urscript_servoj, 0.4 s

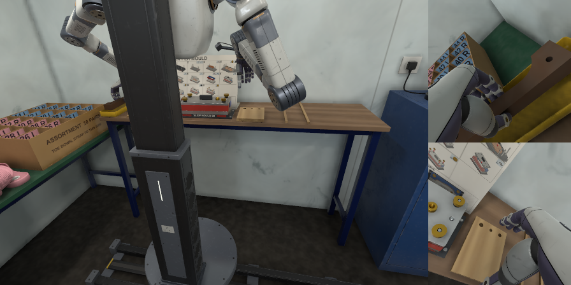R joints -4 28 -18 140 6 -94 37, 394 -203 1005, 0 0 -100, 100 -8 0, 96, tips 15 -12 123, 21 104 125, 4 106 125, -12 107 122, -28 104 102. L joints 65 59 -103 77 40 -73 126, 512 554 881, 0 11 -99, -12 -99 -11, 22, tips 15 -29 124, 20 -65 126, 4 -66 125, -13 -66 122, -28 -62 110. Torso joints 845. Base. Camera -680 -310 1234, 87 21 -45, 21 -98 -5
servoj([-0.0682, 0.4967, -0.3187, 2.4478, 0.0974, -1.6424, 0.6394]) # right
rq_move(0) # right
set_thumb([0.015, -0.012, 0.123]) # right
set_index([0.021, 0.104, 0.125]) # right
set_middle([0.004, 0.106, 0.125]) # right
set_ring([-0.012, 0.107, 0.122]) # right
set_little([-0.028, 0.104, 0.102]) # right
servoj([1.1265, 1.0341, -1.8049, 1.3483, 0.6981, -1.2718, 2.1962]) # left
rq_move(197) # left
set_thumb([0.015, -0.029, 0.124]) # left
set_index([0.020, -0.065, 0.126]) # left
set_middle([0.004, -0.066, 0.125]) # left
set_ring([-0.013, -0.066, 0.122]) # left
set_little([-0.028, -0.062, 0.110]) # left
set_torso([0.845])
set_base([0.000, 0.000, 0.0000])

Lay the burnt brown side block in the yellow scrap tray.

servoj([-0.0743, 0.4997, -0.3148, 2.4513, 0.0991, -1.6384, 0.6401]) # right
set_thumb([0.015, -0.011, 0.123]) # right
set_index([0.021, 0.105, 0.124]) # right
set_ring([-0.012, 0.106, 0.122]) # right
set_little([-0.028, 0.105, 0.102]) # right
servoj([1.0702, 0.9811, -1.8000, 1.2656, 0.6903, -1.2271, 2.2109]) # left
rq_move(237) # left
set_thumb([0.016, -0.059, 0.112]) # left
set_index([0.021, -0.047, 0.120]) # left
set_middle([0.004, -0.058, 0.122]) # left
set_ring([-0.012, -0.061, 0.121]) # left
set_base([0.000, 0.000, -0.0002])
